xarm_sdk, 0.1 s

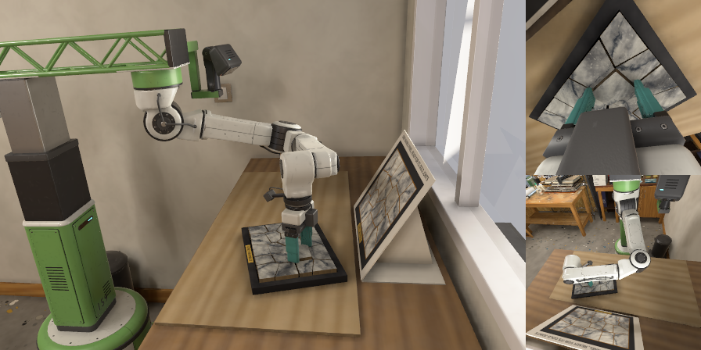R 737 -230 53, 0 1 -100, -35 -94 -1, 73. Base. Camera 809 -1149 605, -16 92 -35, 99 14 -7
arm.set_servo_cartesian([736.6, -230.1, 52.8, -179.7, -0.1, -20.3])
arm.set_gripper_position(664)
base.move(0.0, 0.0, 0.0)

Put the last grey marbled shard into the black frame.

arm.set_servo_cartesian([737.0, -230.1, 51.8, -179.7, -0.1, -20.3])
arm.set_gripper_position(799)
base.move(0.2, -0.1, 0.0)
